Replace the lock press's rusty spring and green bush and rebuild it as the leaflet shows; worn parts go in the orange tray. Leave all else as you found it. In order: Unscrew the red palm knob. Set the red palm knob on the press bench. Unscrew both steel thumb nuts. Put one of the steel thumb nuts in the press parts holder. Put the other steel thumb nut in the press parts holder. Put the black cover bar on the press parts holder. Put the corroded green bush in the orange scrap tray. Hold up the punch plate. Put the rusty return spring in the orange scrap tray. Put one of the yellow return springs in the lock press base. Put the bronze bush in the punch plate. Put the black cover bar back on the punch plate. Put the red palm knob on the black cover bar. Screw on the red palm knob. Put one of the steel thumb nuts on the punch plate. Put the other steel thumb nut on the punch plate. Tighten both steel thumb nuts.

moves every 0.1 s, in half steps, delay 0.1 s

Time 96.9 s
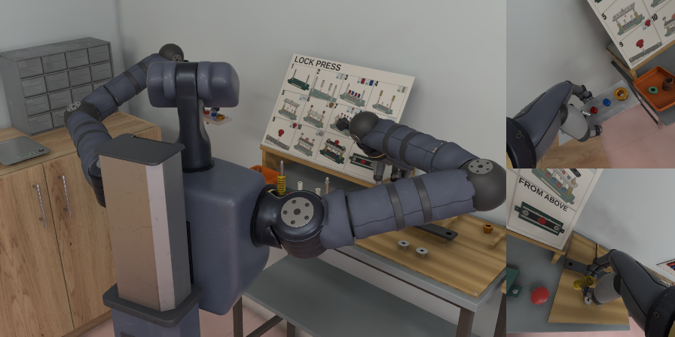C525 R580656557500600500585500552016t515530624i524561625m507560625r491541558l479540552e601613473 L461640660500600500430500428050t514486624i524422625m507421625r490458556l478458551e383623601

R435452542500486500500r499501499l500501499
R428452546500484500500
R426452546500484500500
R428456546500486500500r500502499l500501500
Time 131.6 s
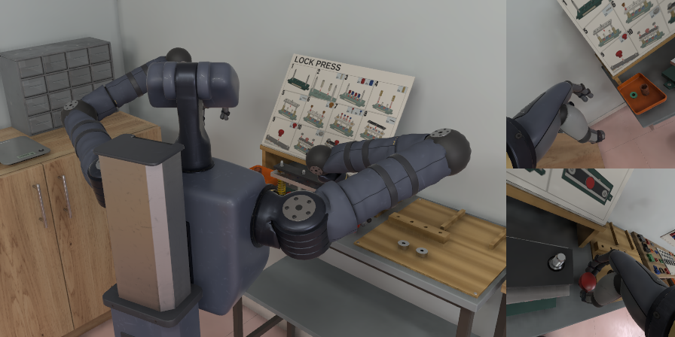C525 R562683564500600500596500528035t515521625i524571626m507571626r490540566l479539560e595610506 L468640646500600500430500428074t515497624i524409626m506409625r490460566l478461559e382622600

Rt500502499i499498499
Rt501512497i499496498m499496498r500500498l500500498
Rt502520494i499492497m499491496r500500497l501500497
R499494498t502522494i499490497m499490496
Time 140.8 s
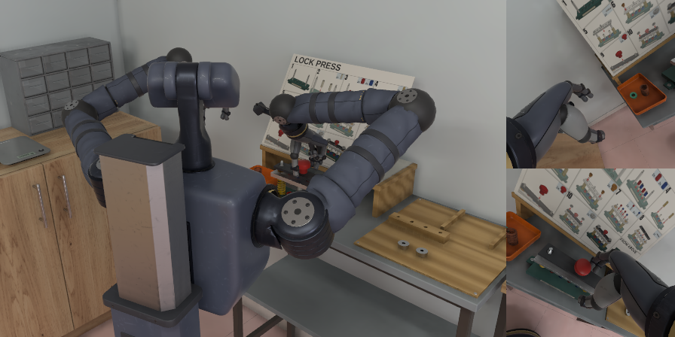C525 R532654583500600500570500572061t515510624i524589625m506583625r490540566l479539560e579593519 L468640646500600500430500428074t515497624i524409626m506409625r490460566l478461559e382622600

R457500481i500490500
R445498497i501489500
R439498518i503491500
R444500537i502497500 L495502504
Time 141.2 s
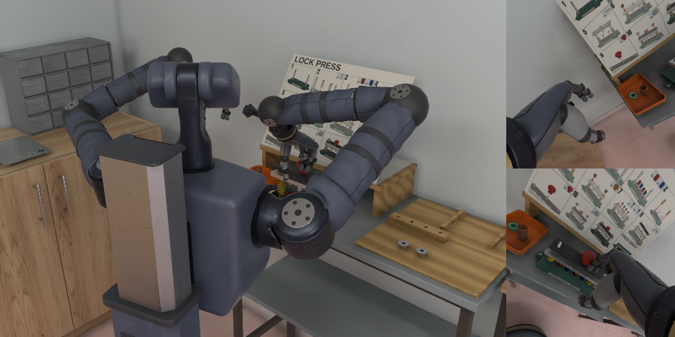C525 R524654581500600500570500571055t515510624i522578625m506583626r490540566l479539560e576591521 L468640645500600500430500428074t515497624i524409626m506409625r490460566l478461559e382622600

R459504545i501503500 L501500502
R492506550i501505500m502503500e476504526
R520506546i500505500m502504500
R537502527i500503500
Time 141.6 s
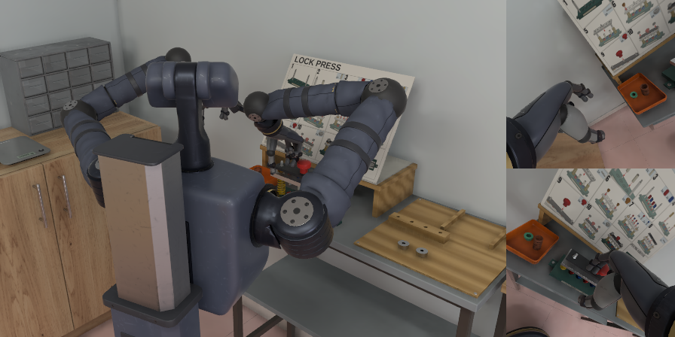C525 R518654591500600500570500572055t515510624i524581625m506581625r490540566l479539560e567590530 L467640646500600500430500428074t515497624i524409626m506409625r490460566l478461559e382622600

R546500508m501504500
R547500490
R549500473
R543500461m498497500
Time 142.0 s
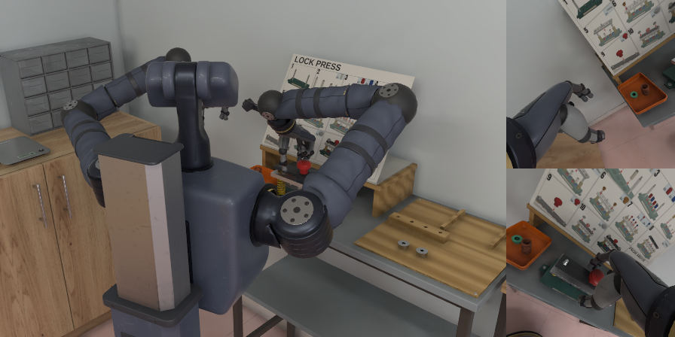C525 R526654592500600500569500572060t515510624i524582625m510589625r490540566l479539560e572592527 L467640646500600499430500428074t515497624i524409626m506409625r490460566l478461559e382622600

R530500454m497493500
R514500454m498495500
R495498460i498491501
R475498470i499490501
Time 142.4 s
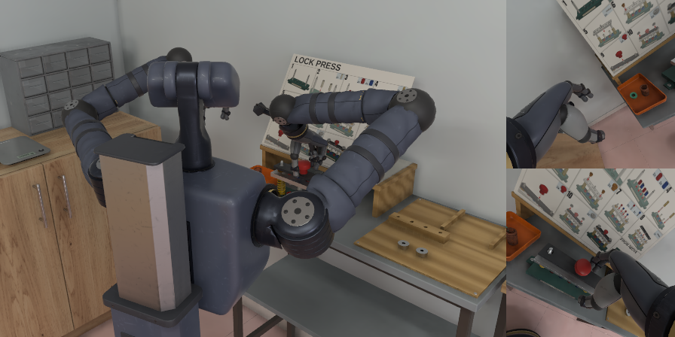C525 R532655584500600500570500572061t515510624i524590625m506583625r490540566l479539560e579593519 L468640646500600500430500428074t515497624i524409626m506409625r490460566l478461559e382622600

R457498481i499489500
R445500497i501489500
R439500518i503492500 L494502502
R444500537e452490543
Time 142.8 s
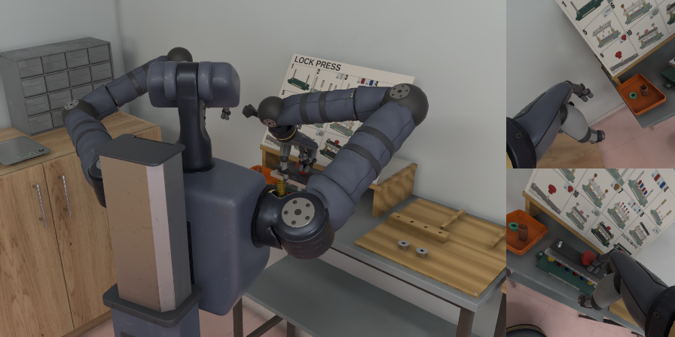C525 R523654581500600500570500571055t515510624i522578625m506583625r490540566l479539560e576591522 L468640645500600500430500428074t515497624i524409626m506409625r490460566l478461559e382622600

R459502545i501503500 L502502501
R492506550i501505500m502504501
R521504544i500505500
R539500526i500503500m501503500
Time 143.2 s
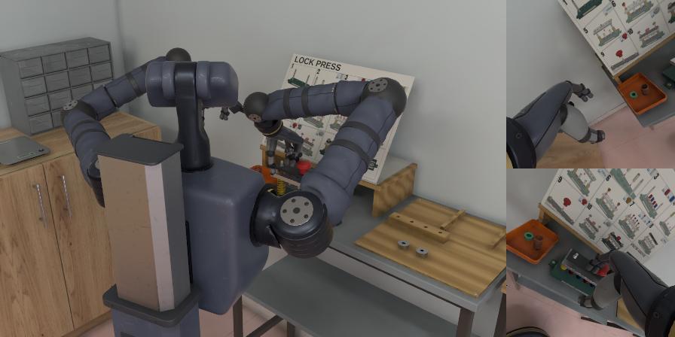C525 R518654591500600500570500572055t515510624i524581626m506582625r490540566l479539560e567590530 L467641646500600500430500428074t515497624i524409626m506409625r490460566l478461559e382622600

R541500511m501502500
R525500501m500501500 L499498498
hold
Rm498500500
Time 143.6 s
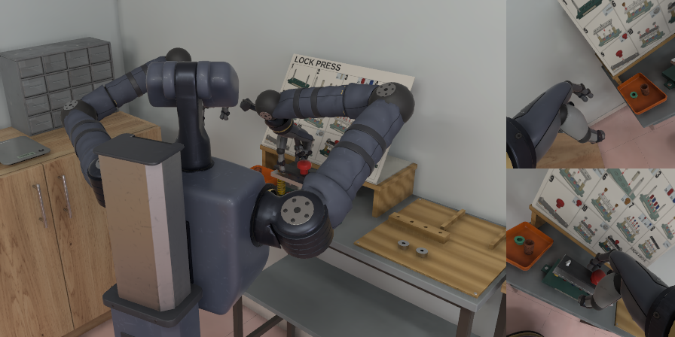C525 R524654593499600500569500572058t515510624i524582625m509585626r490540566l479539560e571592528 L468640646500600500430500428074t515497624i524409626m506409625r490460566l478461559e382622600

Rm497499500
R507500494m497498500
R520500484
R536500473m497495499
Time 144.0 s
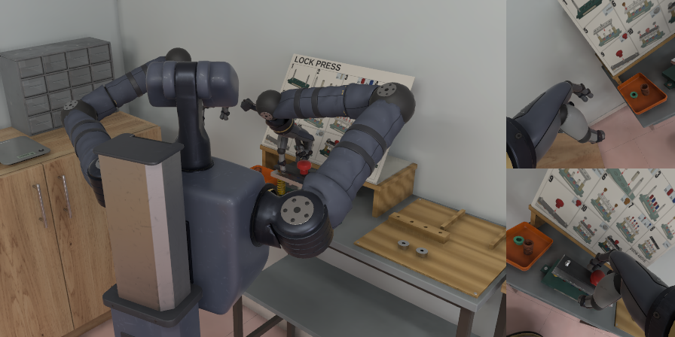C525 R524654593500600500569500572059t515510624i524582625m508587626r490540566l479539560e572592528 L467641646500600500430500428074t515497624i524409626m506409625r490460566l478461559e382622600

R536500465
R526500461m498491499
R512500455m499494499
R498500451i498492500m501499500
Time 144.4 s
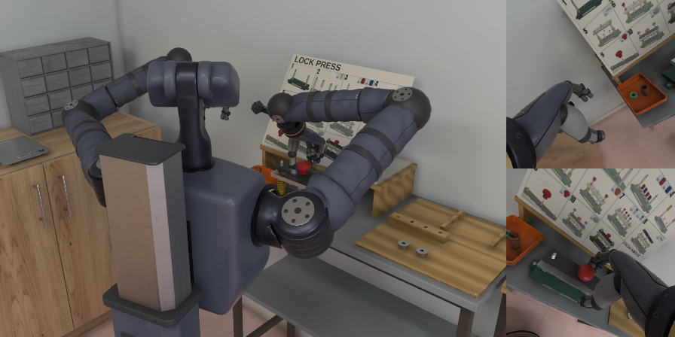C525 R531654587500600500570500572060t515510624i525590625m505581625r490540566l479539560e577593521 L468640646500600500430500428074t515497624i524409626m506409625r490460566l478461559e382622600

R481500456i499489500m501502500
R461500467i500487500
R438498489i501488500e460478528
R429498514i501495500
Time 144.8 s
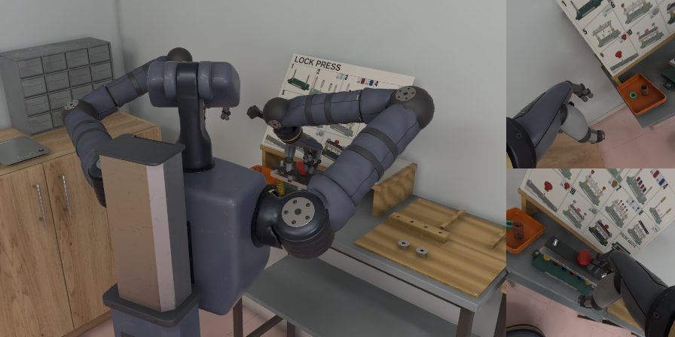C525 R526655579499600500570500571056t515510624i523580625m506582625r490540566l479539560e578591519 L468640645500600500430500428074t515497624i524409626m506409625r490460566l478461559e382622600

R442500552i500502500
R467502580i500505500
R513502580m501502501
R552502558500500500500
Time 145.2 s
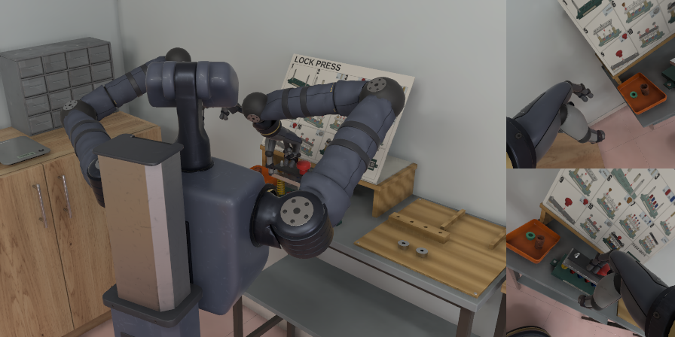C525 R516655591500600500570500572056t515510624i523581625m506582625r490540566l479539560e567590530 L467640646500600500430500428074t515497624i524409626m506409625r490460566l478461559e382622600

R554500514
R540498474
R536498452
R540500445m499498499
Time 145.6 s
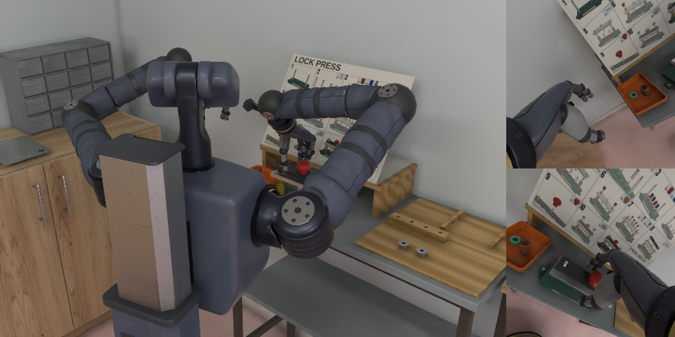C525 R526655593500600500570500572059t515510624i523582625m508587626r490540566l479539560e572593527 L468640646500600500430500428074t515497624i524409626m506409625r490460566l478461559e382622600

R529500442m498493499
R509500443m499494499
R480500454i499490501m500499500e499486488
R459500468i500489500e481482506
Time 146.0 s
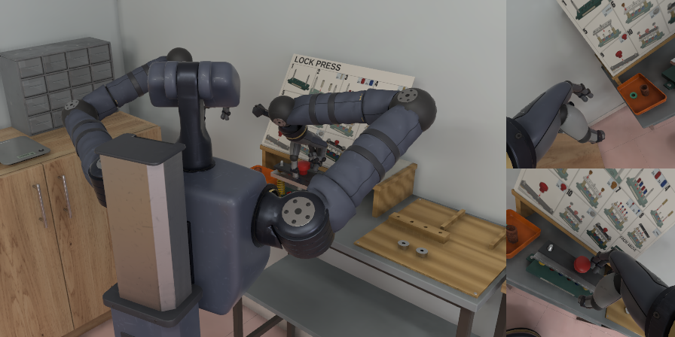C525 R531655581500600500570500571060t515510624i523589625m506582625r490540566l479539560e579592519 L468640646500600500430500428074t515497624i524409626m506409625r490460566l478461559e382622600

R439500491i501490500e463482530
R432498516i500496500
R445500554i500502500
R466502583
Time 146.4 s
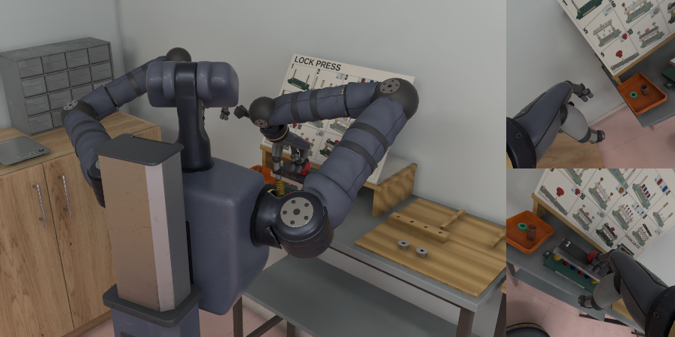C525 R519655582500600500570500572055t515510624i523579625m506582625r490540566l479539560e572589524 L468640646500600500430500428074t515497624i524409626m506409625r490460566l478461559e382622600

R511502580i500503500
R552502558m500501500
R556500513
R540500474
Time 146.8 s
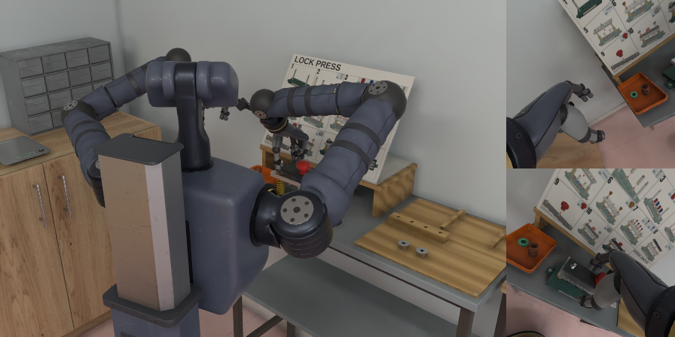C525 R523655596500600499570501571057t515510624i523582625m506583625r490540566l479539560e568592531 L468641646500600500430500428074t515497624i524409626m506409625r490460566l478461559e382622600

R535498455
R538500445
R529500442m499494500e532492453
R510500443m500494500
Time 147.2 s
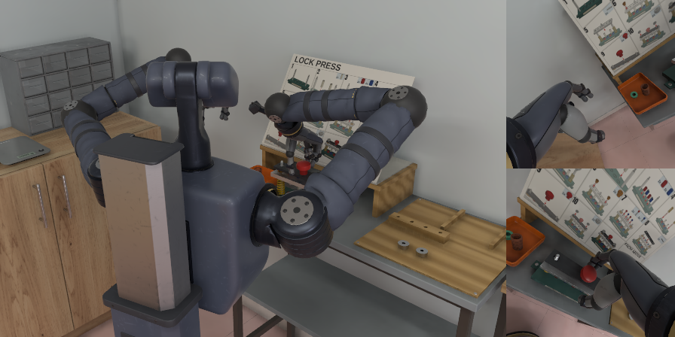C525 R530655588500600500570500572062t515510624i525591625m506585625r490540566l479539560e576593522 L468641646500600499430500428074t515497624i524409626m506409625r490460566l478461559e382622600

R482500453i498489500m500499500
R459500466i499487500
R441500490i500491500
R432500518
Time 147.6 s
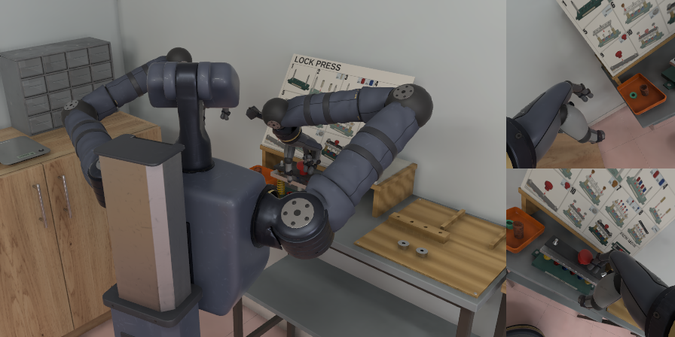C525 R526655579500600500570500571056t515510624i523581625m506582625r490540566l479539560e577590519 L468640645500600500430500428074t515497624i524409626m506409625r490460566l478461559e382622600

R443500554i501502500
R465500581i501504500
R511502580
R552502558i500502500
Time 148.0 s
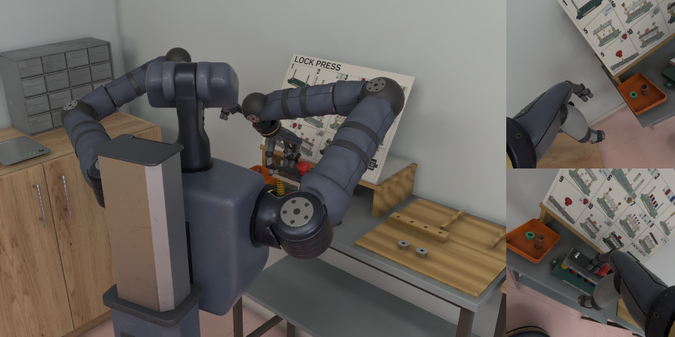C525 R516655591500600499570500572056t515510624i524581625m506582625r490540566l479539560e566590530 L467640646500600500430500428074t515497624i524409626m506409625r490460566l478461559e382622600

R556500515
R541500476e532496468
R534498453
R540498451
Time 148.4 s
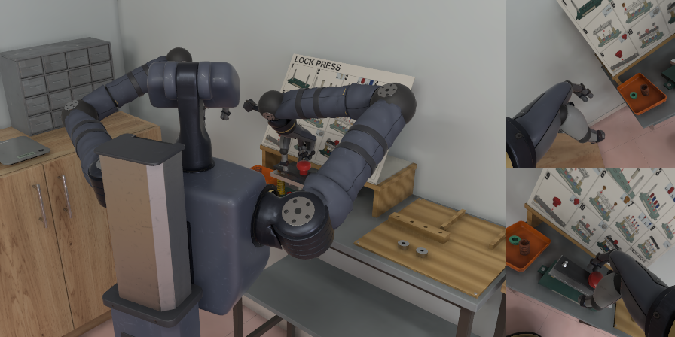C525 R526655593500600500570500572059t515510624i524582625m508586625r490540566l479539560e571592527 L468640646500600500430500428074t515497624i524409626m506409625r490460566l478461559e382622600

R539502483
R526500517m499494500
R508500529i499496501m500499500
R496500522
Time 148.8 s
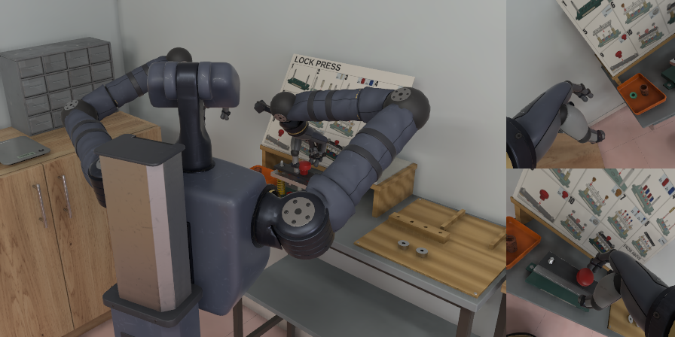C525 R533655592500600500570500572057t515510624i524583625m506582625r490540566l479539560e577593522 L468640645500600500430500428074t515497624i524409626m506409625r490460566l478461559e382622600

R495500510
Ri500500499
Ri500501499
hold
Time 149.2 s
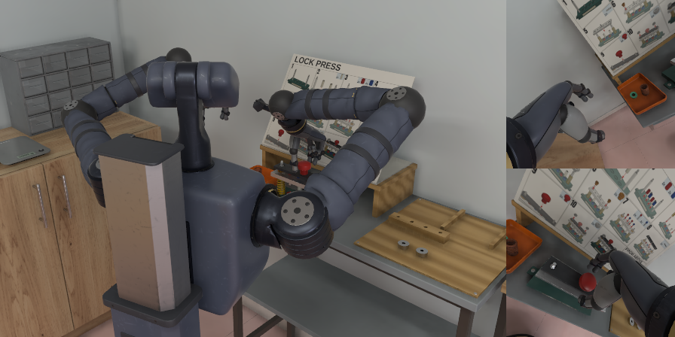C525 R532655594500600500570500572057t515510624i523582625m506583625r490540566l479539560e576593524 L468640646500600500430500428074t515497624i524409626m506409625r490460566l478461559e382622600

Rt500504500i500496500m500496500
Rt500512500i500487500m500488500
Rm500488500
Rt500511500i500488500m500488500
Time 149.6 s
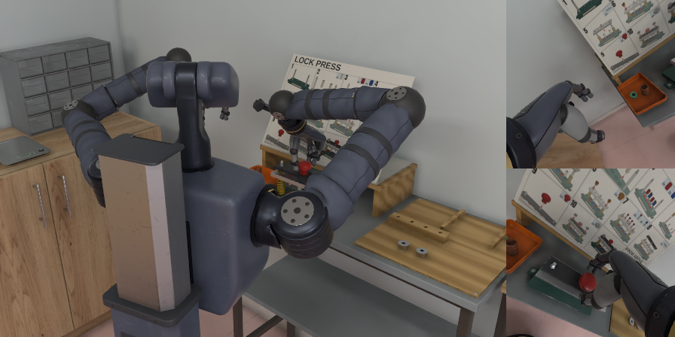C525 R532655594500600500570500572043t515517625i524575625m506575625r490540566l479539560e576593524 L468640646500600500430500428074t515497624i524409626m506409625r490460566l478461559e382622600

Rt500510500i500489500m500489500
Rt500500499i500501500m500499499
Rt501506498i500500499m500499498r500500499l500500499
Rt501512497i499499499m500497498r500500497l501500497
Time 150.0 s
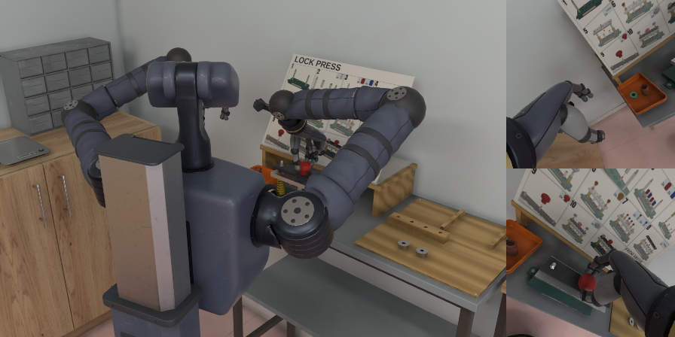C525 R532655594500600500570500572034t515520625i524569626m506570626r490540566l479539560e576593524 L468640646500600500430500428074t515497624i524409626m506409625r490460566l478461559e382622600

R500500500500504500500t501512498i499496499m500494498
R500500500500526500500t501512498i499494499m500492498r500500497l501501497
R500500500500550500500i499493499r500500497l501501497
R500500500500560500500t502512498
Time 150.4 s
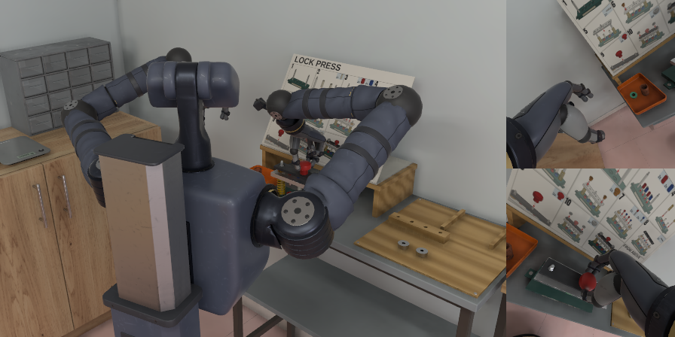C525 R532655594500600500579500562032t513523624i524569625m507570625r490540563l479539556e574593525 L468640646500600500430500428074t515497624i524409626m506409625r490460566l478461559e382622600

R500500500500562500500t504512498m499492498r500500497l500500498
R500500500500562500500t506513498i499495499r500500497l500500498e453492532
R499500498499558498500
R499498498499536498500t508513498r500501497l500501498
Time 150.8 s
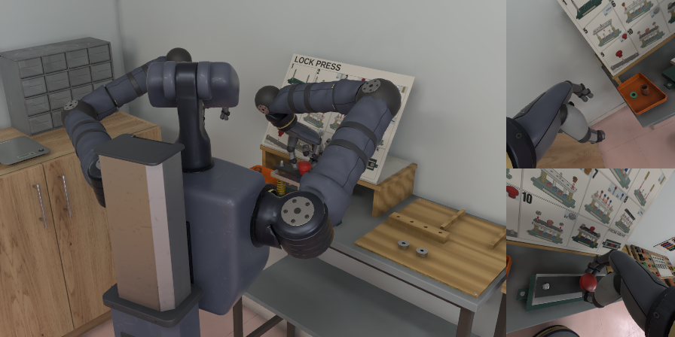C525 R532655594500600500598500521032t510522624i524568625m506570625r490540559l479540553e565591532 L468640646500600500430500428074t515497624i524409626m506409625r490460566l478461559e382622600

hold
Rt510512498
R501500498500502500500
Rt511513497r499501499l500501499
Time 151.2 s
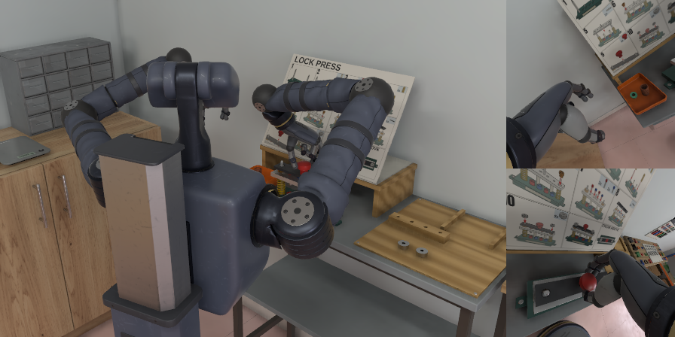C525 R532655594500600500599500511032t511523624i524569625m506570626r490541557l479541552e562591535 L468640646500600500430500428074t515497624i524409626m506409625r490460566l478461559e382622600

R500500500t508510498i499496499m500494498r500501499
Rt502503500i499499500m500498500l500501500
Rt499499500i500501500m500501500r500499501l500499501
Rt500498500i500502500m500502500r500499501
R500498500t500497500i500503500m500504500
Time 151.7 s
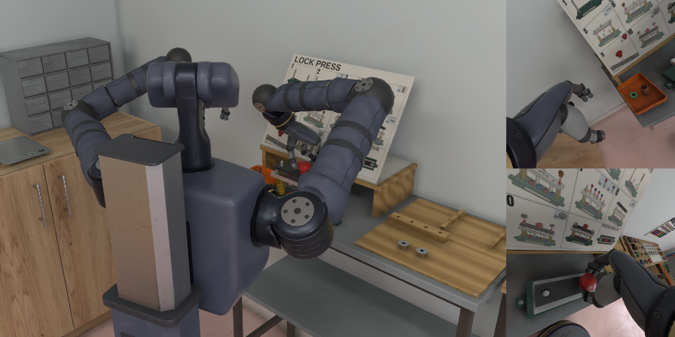C525 R532655594500600500599500510034t510521624i524569626m506571626r490541556l478542551e562591535 L468640646500600500430500428074t515497624i524409626m506409625r490460566l478461559e382622600

R499488498t501496500i500504500m500504500
R499478498t502495500i500507500m500505500r500500502l501499503
R502466499t503497500i499505500r500500506
R503460497500498500500t503499500m500502499
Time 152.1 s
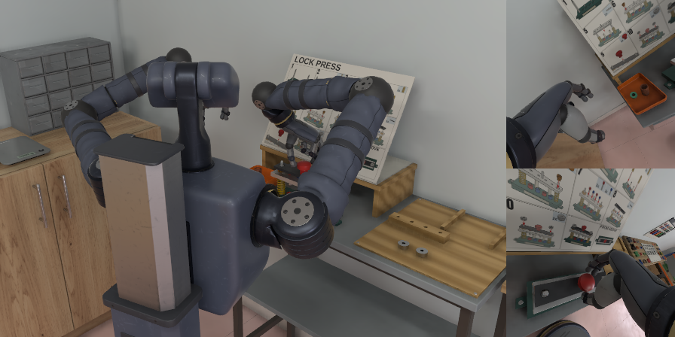C525 R532653593500600500599500510042t511517624i525574626m506576626r490540558l478540552e561590534 L468640646500600500430500428074t515497624i524409626m506409625r490460566l478461559e382622600

R513460488500496500500t503500500r500500503l500500502e506472471
R528468473500494500500r500500502e512460455
R546478458500492500500r500500502l500500502e524452433
R561490445500490500500e543468425
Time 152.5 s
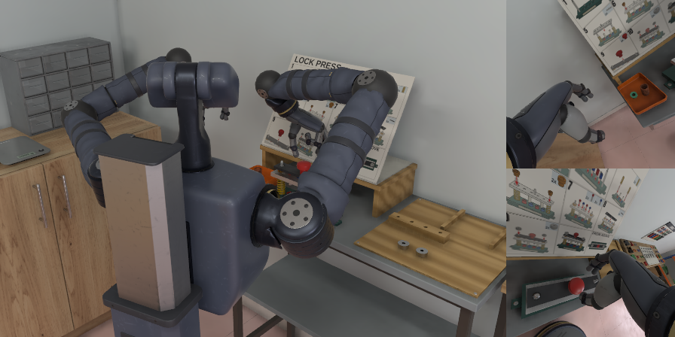C525 R535645591500600500599500513046t515516624i524577626m506577625r490540563l479540556e563584528 L468641646500600500430500428074t515497624i524409626m506409625r490460566l478461559e382622600

R570500434500488500500r500500502l500500502e564492419
R576510430500486500500e573508414
R577518430498486501500l500500502
R576524430498488501500
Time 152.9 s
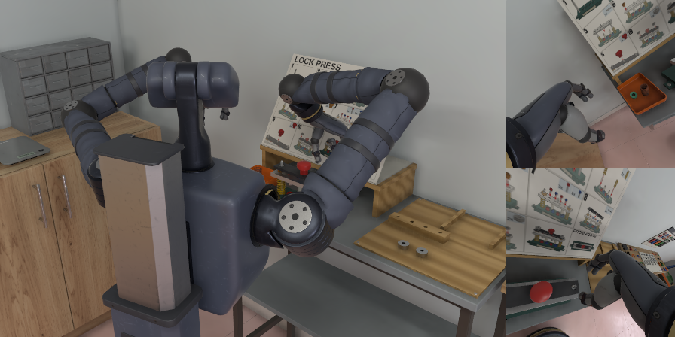C525 R550644577500600501598500522046t515516624i524577626m506577625r490540565l478540558e575581510 L468640646500600500430500428074t515497624i524409626m506409625r490460566l478461559e382622600

R574530431500488500500
R572536431500486500500
R572540433500486500500
R572542433499488498500
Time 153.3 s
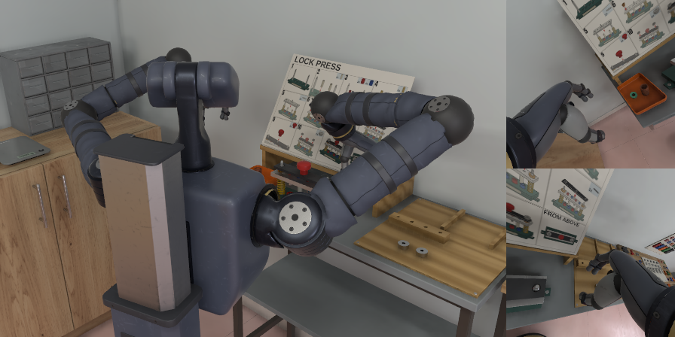C525 R566651562500600500595500532046t515516624i524577626m506577625r490540566l478540559e590590490 L468640646500600500430500428074t515497624i524409626m506409625r490460566l478461559e382622600

R572542433499488498500
R570540434500488500500
R569540436500488500500
R566538439499488498500
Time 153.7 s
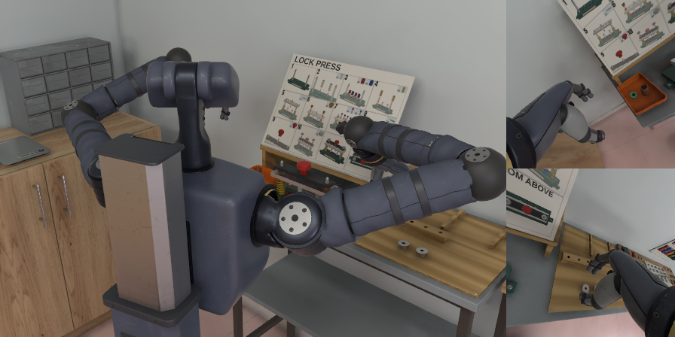C525 R581660548500600500591500541046t515516624i524577626m506578625r490540566l478540559e599608467 L468640646500600500430500428074t515497624i524409626m506409625r490460566l478461559e382622600

R557534446499490498500
R549532454500490500500
R537530464498492501500
R528526473498494499500
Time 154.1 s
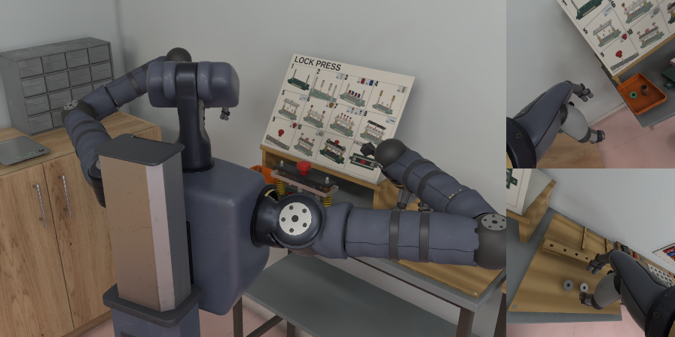C525 R594668536500600501588500548046t515516624i524577626m506578625r490540566l478540559e598629447 L468640646500600500430500428074t515497624i524409626m506409625r490460566l478461559e382622600

R518520484
R508516493500498500500
R503510497
hold
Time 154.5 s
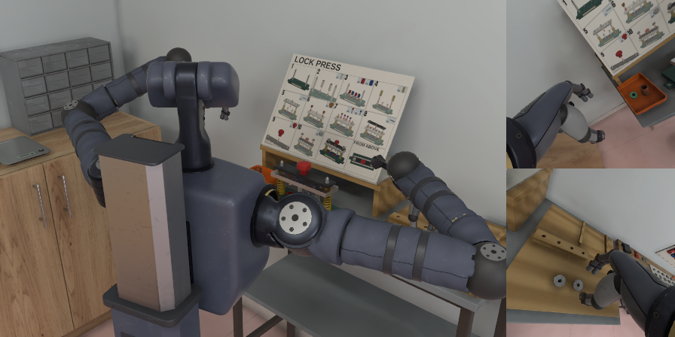C525 R598672532500600500586500551046t515516624i524577626m506578625r490540566l478540559e595637441 L468640646500600500430500428074t515497624i524409626m506409625r490460566l478461559e382622600

hold
hold
R498508501
R500518500
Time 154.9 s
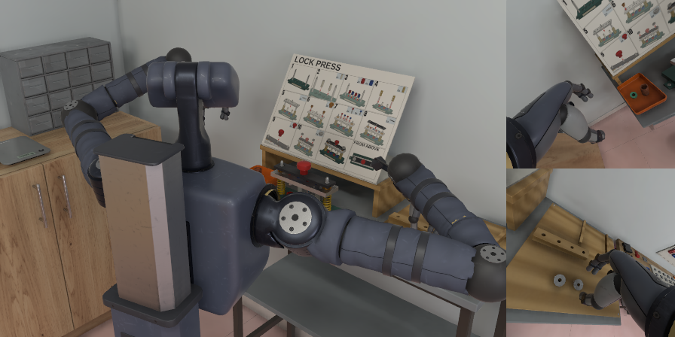C525 R599673532500600500586500551046t515516624i524577626m506578625r490540566l478540559e595637440 L468640646500600500430500428074t515497624i524409626m506409625r490460566l478461559e382622600

R500530500
R499538498
R499540498502500499500
R500536500e501496496
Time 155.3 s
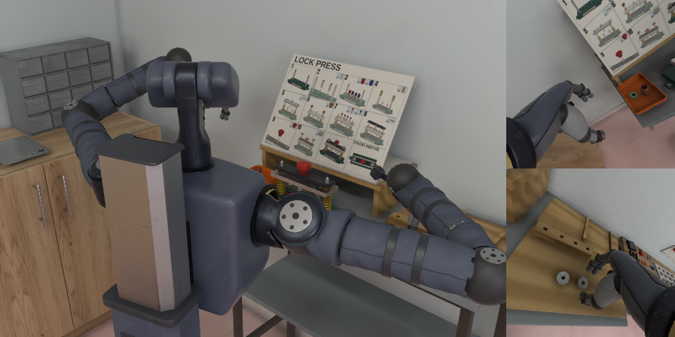C525 R599680531500600500586500551046t515516624i524577626m506578625r490540566l478540559e595638440 L468640646500600500430500428074t515497624i524409626m506409625r490460566l478461559e382622600

R500526500
R500518500
hold
hold
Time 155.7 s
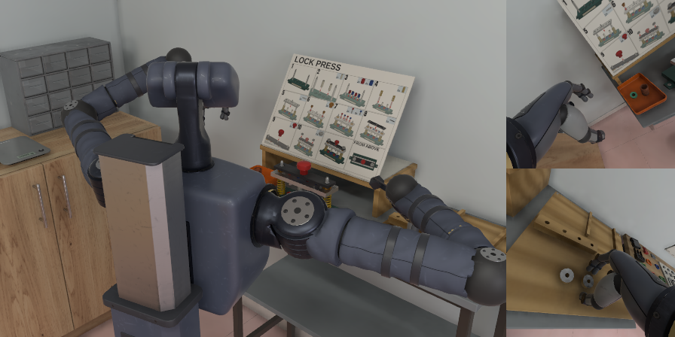C525 R599685531500600500586500551046t515516624i524577626m506578625r490540566l478540559e594638439 L468640646500600500430500428074t515497624i524409626m506409625r490460566l478461559e382622600

hold
Rt500508500i500491500m500492500
Rt500512500i500488500m500488500
Rt500511500i500487500m500488500
Rt500510500i500494500m500490500
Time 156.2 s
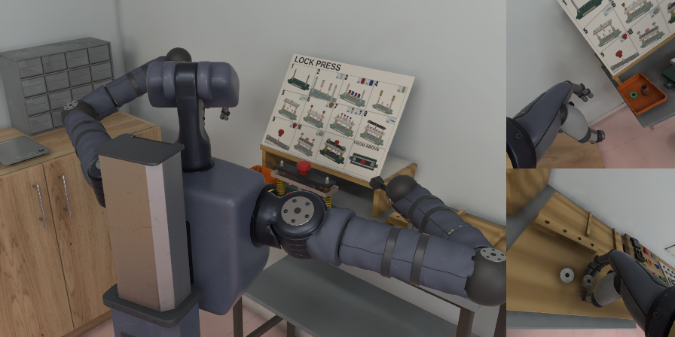C525 R599685531500600500586500551029t515524624i524568626m506569625r490540566l478540559e594638439 L468640646500600500430500428074t515497624i524409626m506409625r490460566l478461559e382622600

Rt500502500i500495500m500495500
Rt500502499i500496499m500499499
Rt501511496i499492497m499495497r500500498l501500499
Rt502518495i498491497m499493497r500500497l501500497
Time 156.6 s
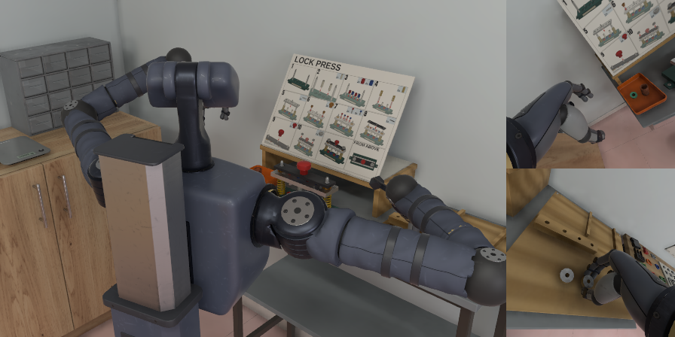C525 R599685531500600500586500551022t515526624i524563626m507564625r490540566l478540559e594638439 L468640646500600500430500428074t515497624i524409626m506409625r490460566l478461559e382622600

R500494500t502518495
R500482500t502518495i498490497m500493497r500500497
R496466501i499489497m500492497r500500497l500500498
R493452504500498500500t502518495l500500498
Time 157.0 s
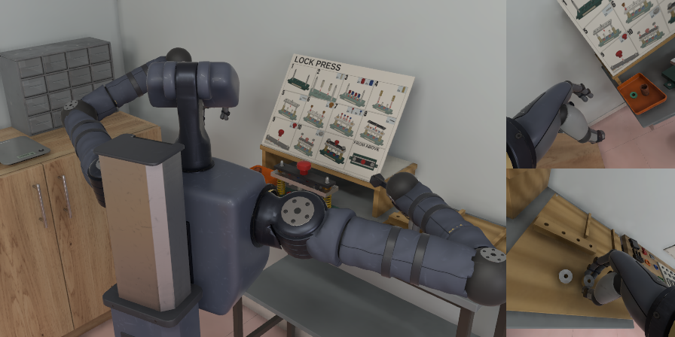C525 R599683531500600500586500551020t515528624i523563625m506563625r490540562l479540556e594638439 L468640646500600500430500428074t515497624i524409626m506409625r490460566l478461559e382622600

R484438515500496500500r500500497l500501498
R467430530498494501500t503519494i498489496m500492497l500501498
R451432547498494501500t503520494m500491497r500501497l500501498
R436440560500494500500t503521493i497488496m500490496l500501498
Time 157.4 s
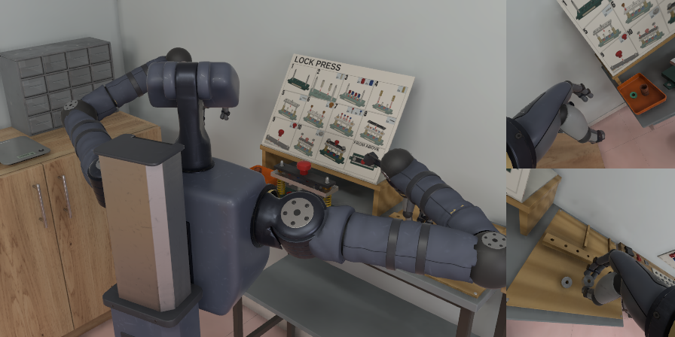C525 R594669536500600500584500554019t514528624i524563625m506563625r491540559l479541553e597633444 L468640646500600500430500428074t515497624i524409626m506409625r490460566l478461559e382622600

R428448567500494500500t503522493l500501498
R426452569500494500500t503523492i498487496r499501499
R426454569500494500500t504524492r499501499e497420603
R424456570500494500500e486422602
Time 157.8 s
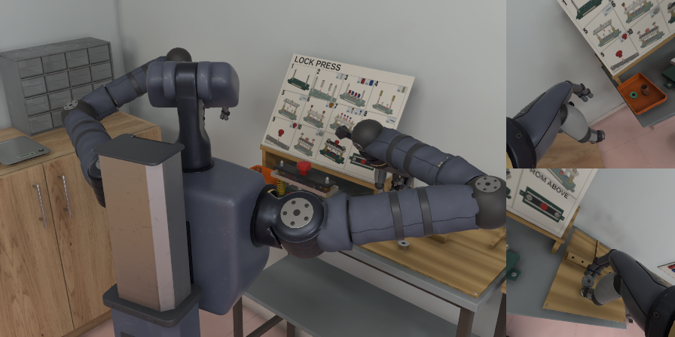C525 R578658551500600500582500558019t514529624i524563625m506563625r490541557l478542551e601617465 L468640646500600500430500428074t515497624i524409626m506409625r490460566l478461559e382622600

R424456570500492500500m499489496r500501499e477430598
R424456570501492502500e469440594
R424460570501494502500e462446592
R423468570500494500500e455452594
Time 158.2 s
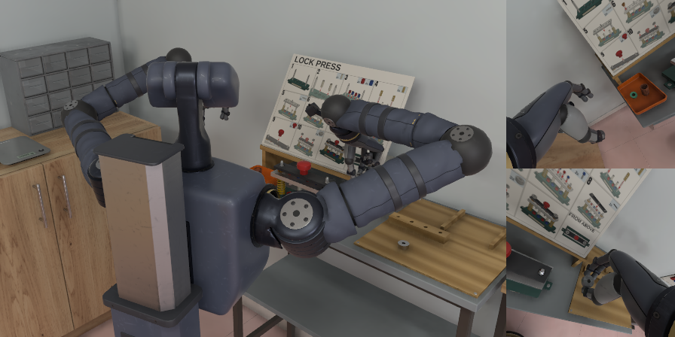C525 R562649566500600500579500562019t515529624i525563626m505563625r490542556l478542551e596601487 L468640646500600500430500428074t515497624i524409626m506409625r490460566l478461559e382622600

R419478573502494499500e450462594
R418488576502494501500e446470593
R420494575501492502500
R420498575500492500500
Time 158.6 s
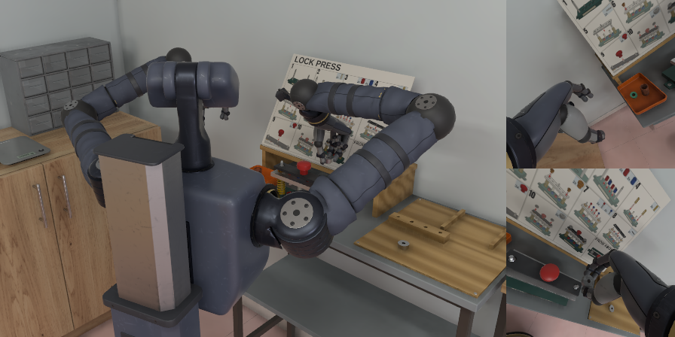C525 R544644583500600500576500565019t515529624i525563626m505562625r490542556l478542551e585592508 L468640646500600500430500428074t515497624i524409626m506409625r490460566l478461559e382622600

R419500573502494499500
R421500573502494499500i497486495r500501500
R430504566500494500500
R440512557501494502500
